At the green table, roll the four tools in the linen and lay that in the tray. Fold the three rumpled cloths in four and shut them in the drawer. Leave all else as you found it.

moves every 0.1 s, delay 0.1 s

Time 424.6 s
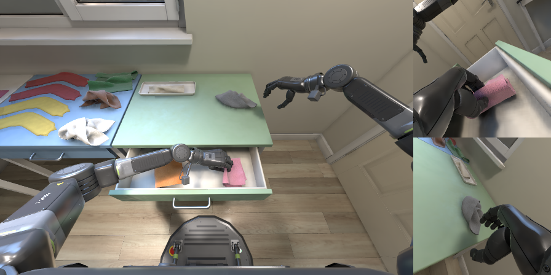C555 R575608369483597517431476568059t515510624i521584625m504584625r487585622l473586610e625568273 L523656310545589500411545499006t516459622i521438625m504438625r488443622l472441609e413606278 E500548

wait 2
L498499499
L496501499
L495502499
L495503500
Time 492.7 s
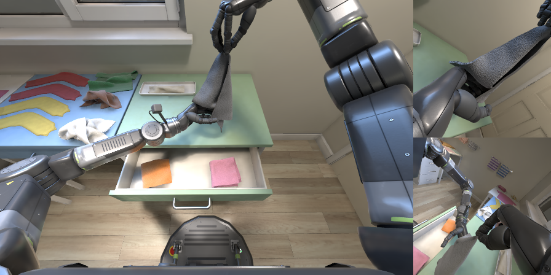C555 R518549350479596480407474475000t510545623i519551626m504562624r487552622l472554609e575542306 L511599339599506490490500400028t515474624i521430625m504431625r487433622l473431610e397592276 E500548

Lt500495499i500503500m500502500r500502500l500503500
Lt499503501i500499501m500500501r500501500l500501500
Lt500501500r500502500l500502500
Lt500494499i500504499m500502499r500503500l500502500
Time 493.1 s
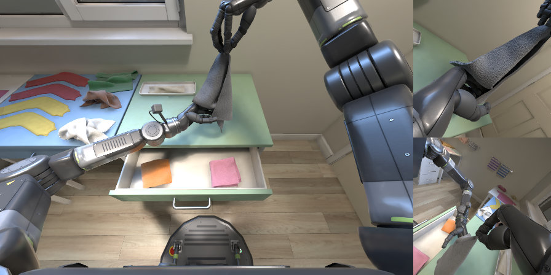C555 R518549350479596480407474475000t510545623i519551626m504562624r487552622l472554609e575542306 L512599339599506490490500400027t515473624i521431626m504431626r487434622l473432610e397592277 E500548

Lt500501501i500501500m500501500r501500500l500500499
Lt500494499i500504499m500503499r500502500l500502500
Lt500502500i500500501m500501500r500501500l500501500
L501499499t500501500i500502500m500502500l500502500
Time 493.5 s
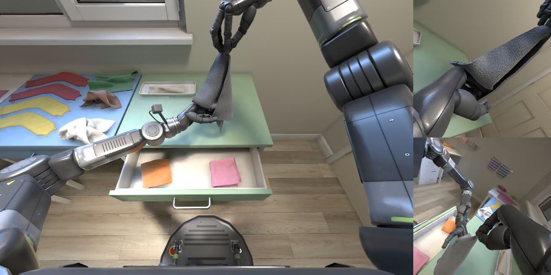C555 R518549350479596480407474475000t510545623i519551626m504562624r487552622l472554609e575542306 L512599339599506490490500400020t515469623i521434625m504434625r488437622l473434609e397592277 E500548

Lt500497500m500501500r500502500l500502500
Lt500501501i500502500r499500500l500500499
Lt500499500r500502500l500501500
Lt501492498i500506499m500503500r500503500l500503500
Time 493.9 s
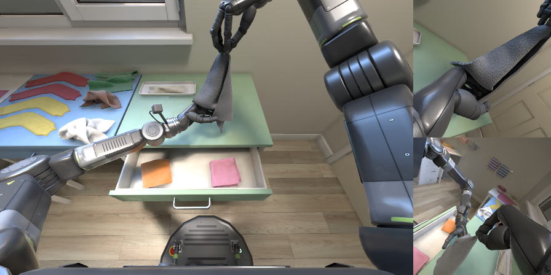C555 R518549350479596480407474475000t510545623i519551626m504562624r487552622l472554609e575542306 L512599339599506490490500400020t515470624i521436626m504435625r487438622l473436609e397592277 E500548

Lt500497500i500503500r500501500l500501500
L501499500i500503500m500504500r500501500l500501500
Lt500499500i500501500m500501500r500503500l500503500
Lt501490497i500506498m500503499r500504500l500504500
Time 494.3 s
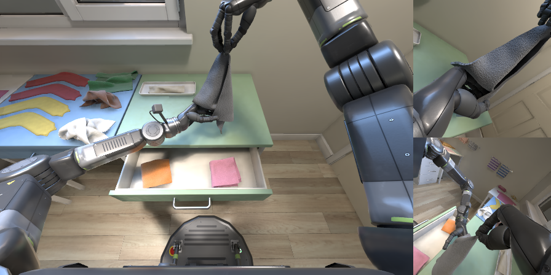C555 R518549350479596480407474475000t510545623i519551626m504562624r487552622l472554609e575542306 L512599339599506490490500400012t515466624i521440625m504438625r487440622l472438609e397592277 E500548

Lt502482494i500510497m500504499l500504500
Lr500502500
Lt501488496i499507498m500503499
L501499499i499508497m500502499r500502500l500502500
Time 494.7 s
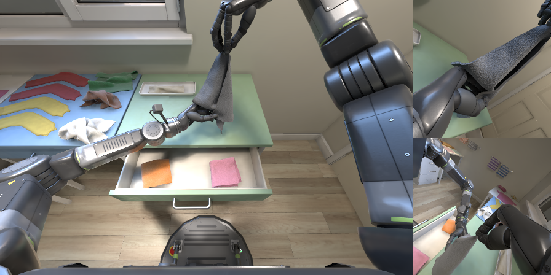C555 R518549350479596480407474475000t510545623i519551626m504562624r487552622l472554609e575542306 L512599339599506490490500400000t516458622i521443625m504442624r487444622l472442609e397592277 E500548

L502499499t501489495i499509497m500502499r500502500
Lt501488496i500510497m500502500r500502500l500502500
hold
Lt501488495m500502500r500501500
Lt501487494i499512496m500503499r500502500l500502500
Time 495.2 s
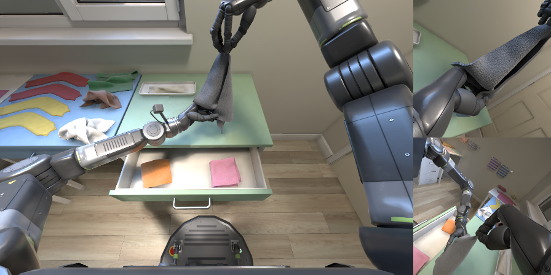C555 R518549350479596480407474475000t510545623i519551626m504562624r487552622l472554609e575542306 L512599339599506491490500400000t517457622i522442625m504444624r487446622l472444609e398592277 E500548

hold
hold
hold
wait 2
Lm500502499
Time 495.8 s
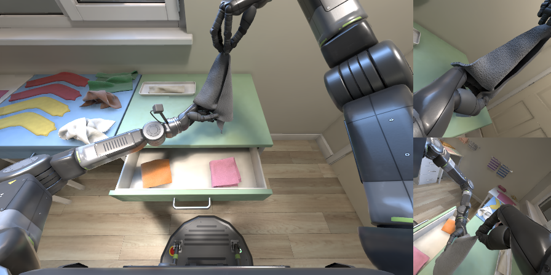C555 R518549350479596480407474475000t510545623i519551626m504562624r487552622l472554609e575542306 L512599339599506490490500400000t517458622i522443625m504445624r487448622l472446609e398592277 E500548

hold
hold
Le499494503
hold
Le498490506
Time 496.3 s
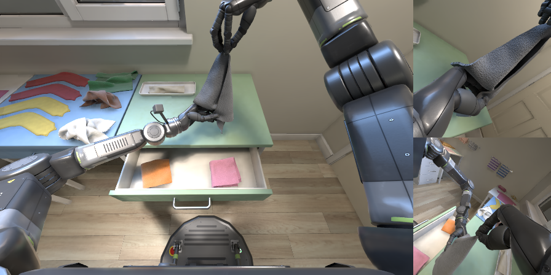C555 R518549350479596480407474475000t510545623i519551626m504562624r487552622l472554609e575542306 L512599339599507490490500400000t517458622i522443625m504445624r487448622l472446609e397590278 E500548

Le498487507
Le498481510
R501498498500501500500 L499498499500500501500e498483508
R501499498500503500500 L497498500500500502500e497489503
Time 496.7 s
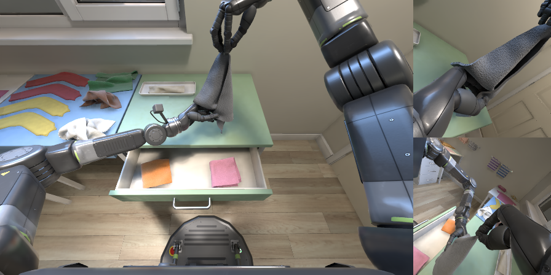C555 R518549350479596480407474475000t510545623i519551626m504562624r487552622l472554609e575542305 L512599339599507490490500400000t517458622i522443625m504445624r487448622l472446609e396584281 E500548

R502500499500505500500 L494496501501501502500e496494499
R502500500500507501500 L492495502501501503500e495496497
R503501500500508500500 L491495501500501504500e494502494
R502500501500509500500 L490494501500501504500e495510490
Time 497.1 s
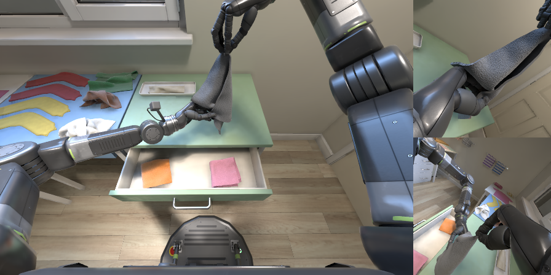C555 R518549351477596482405474483000t510545623i519551626m504562624r487552622l472554609e580544305 L509598340599511490489500401000t517458622i522443625m504445624r487448622l472446609e394582280 E500548

R502500501500510500500 L489495502501501504500e497517487
R502500500500511500500 L488495503501501504500e499521485
R503500500500511500500 L487495504501501504500e499517487
R503501500500510500500 L488495503500501504500e497508492
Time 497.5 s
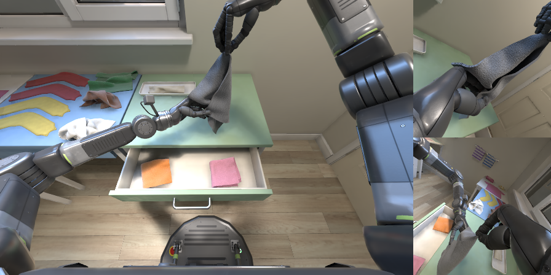C555 R519550352475596485403474497000t510545623i519551626m504562624r487552622l472554609e586547303 L504597342598516488488500401000t517458622i522443625m504445624r487448622l472446609e393589274 E500548

R503501501500510500500e514502495 L488494503501500504500e496500496
R503501501500510500500 L489494502501500504500
R503499500500510501500 L489493502501501504500
R503500500500510501500 L490493502501501505500
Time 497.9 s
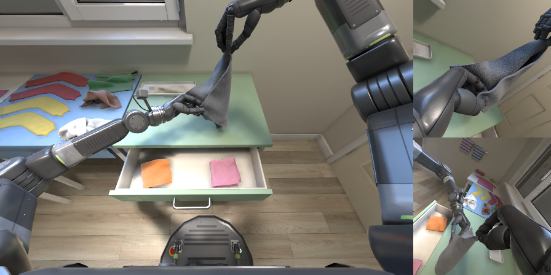C555 R520550352473596489404474511000t510545623i519551626m504562624r487552622l472554609e592548301 L499595343597522488487500401000t517458622i522443625m504445624r487448622l472446609e391588273 E500548

R503500500499510501500 L490492503501500505500
R503501500499510500500 L491491502502500506500
R503501500499510500500 L492491501502500506500
R503500500499510501500 L492490501503499506500
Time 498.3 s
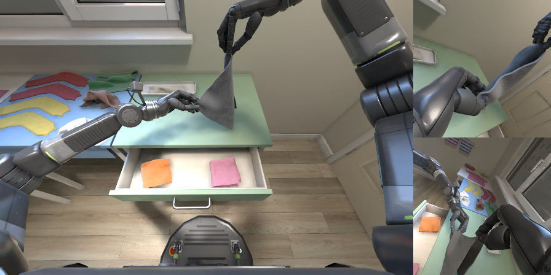C555 R521551353471595492407474524000t510546623i519551626m504562624r487552622l472554609e597549299 L495593345595530488487502401000t517458622i522443625m504445623r487448622l472446609e388583273 E500548

R503500499499510501500 L493490500503499506500
R503500499499510501500 L493489500503499506500
R504500500499509501500 L493489501502499506500
R503500500499509501500 L493489501502499506500
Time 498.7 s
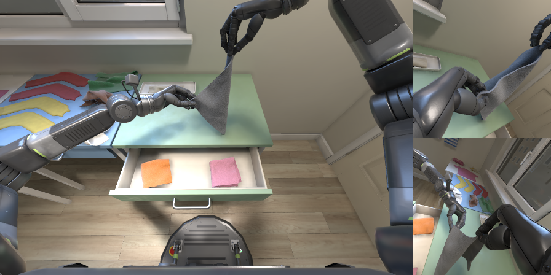C555 R522551354469595494411473537000t510546623i519551626m504562624r487552622l472554609e601550297 L491589345592538491488504401000t517458622i522443625m504445623r487448622l472446609e386578273 E500548

R503501500499510501500 L493489501503499507500
R503501500499510501500 L493490501503499507500
R504501500499510501500e511497493 L492489501503499506500
R503500499499509501500e510497493 L493490500503499506500e496488500
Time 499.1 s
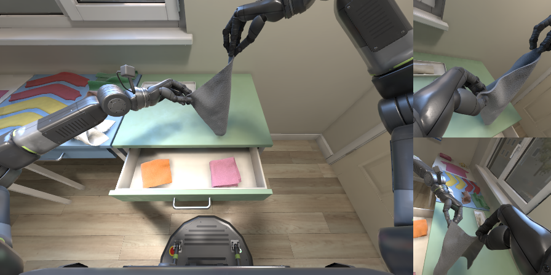C555 R523552354467594497417472549000t509546623i519551626m504562624r487552622l472554609e605550294 L488586346588546493489507401000t517458622i522443625m504445623r487448622l472446609e385574273 E500548

R503500499499510501500 L493490500503499506500
R502501499499510501500 L494490500503499507500
R502502498499510501500 L494491500503499507500
R502502497500509501500 L494490500503499507500
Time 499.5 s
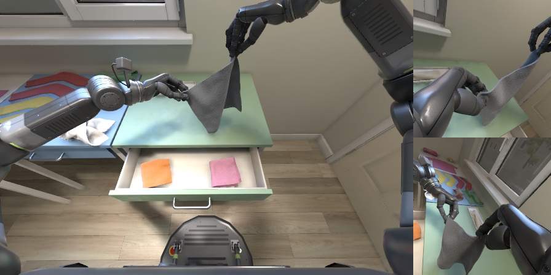C555 R524553354465594500425472560000t509546623i519551626m504562624r487552622l472554609e609550292 L485582347584555497490510401000t517458622i522443625m504445623r487448622l472446609e383570273 E500548

R501503497500509501500 L494492500503498507500
R501503497500510501500 L494492500503498507500
R500504496499510502500 L495492499503499507500
R500503496499510502500 L495491499503499507500
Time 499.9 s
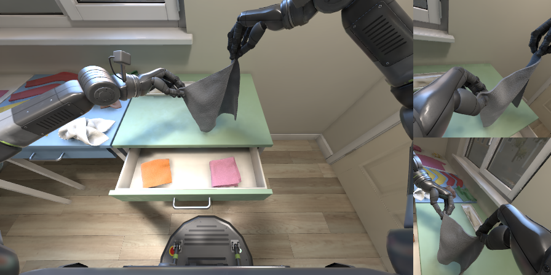C555 R524555353464593505435471570000t509546623i519551626m504563624r487552622l472554609e612550289 L483580347578563501491513401000t517458622i522443625m504445623r487448622l472446609e383567273 E500548

R501504496499509502500 L495492499504498507500
R501503496500509501500 L495493499504498507500
R501504496500510501500 L495493499503498507500
R500504496500510501500 L495492499503498507500
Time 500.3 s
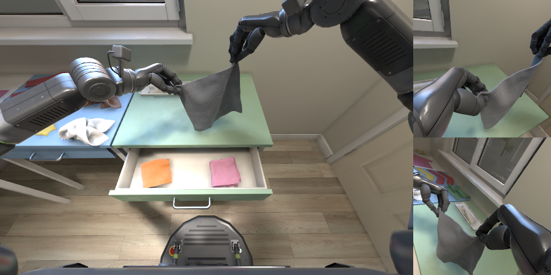C555 R524557353463592509445471578000t509546623i519551626m504563624r487552622l472554609e614550287 L480578348571570506492517402000t517457622i522443625m504445623r487448622l472446609e382564273 E500548

R500504496500509502500 L494492499503498507500
R500504496500509502500 L494493499503498507500
R499506496500510502500e504498496 L495493499504498508500
R499507495500510501500 L496493498504498508500
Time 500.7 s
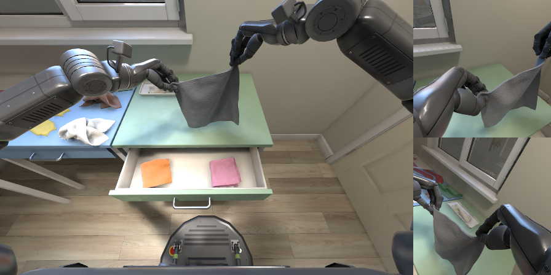C555 R524559352462592514457469585000t509547622i519550626m504563624r487552622l472554609e616550286 L477575348564576511493520402000t517457622i522443625m504445623r487448622l472446609e382562273 E500548

R498507495500509502500 L496494498504498509500
R498508495500509502500 L495496498504498509500
R497509495500508502500 L496496498504498509500
R497509494501508501500 L496496497504498509500
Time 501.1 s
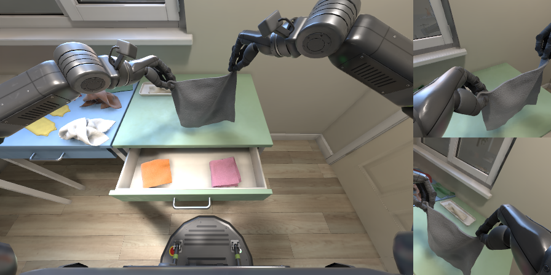C555 R523563350462590519469468589000t509547622i519550626m504563624r487552622l472554609e617551285 L475574348553583517493525403000t517457622i522443625m504445623r487448622l472446609e382560274 E500548

R497509494501508501500 L496496497504498509500
R497509494500508502500 L496496497504498509500
R498509495500508502500 L497497497504498509500
R497509495500508502500 L497496497505498509500
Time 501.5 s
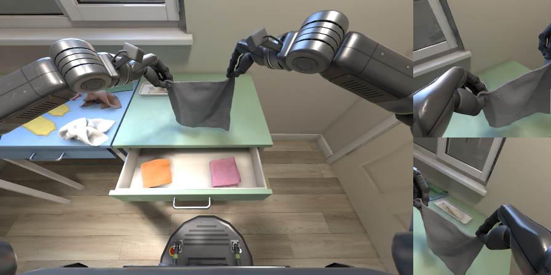C555 R522567349462589523480467592000t509547622i519550625m504563624r487552622l472554609e616553286 L473573347542588524493529405000t517457622i522443625m504445623r487448622l472446609e383558275 E500548

R497508495501508501500 L497497498504498508500
R497507495501507501500 L497497498503498507500
R498505496501505501500 L497497498503498506500
R499503497500504501500 L498498498502499504500
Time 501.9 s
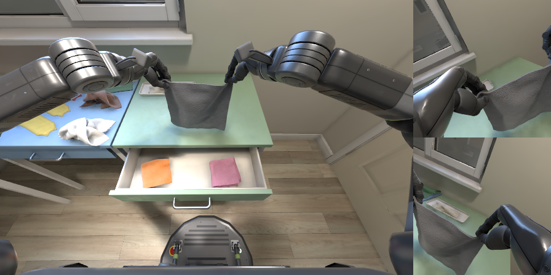C555 R520570347463588528489466593000t509547622i519550625m504563624r487552622l472554609e615555287 L471573347532590529492533406000t517457622i522443625m504445623r487448622l472446609e384557276 E500548

R500502497 L499498498501499503500
hold
hold
hold
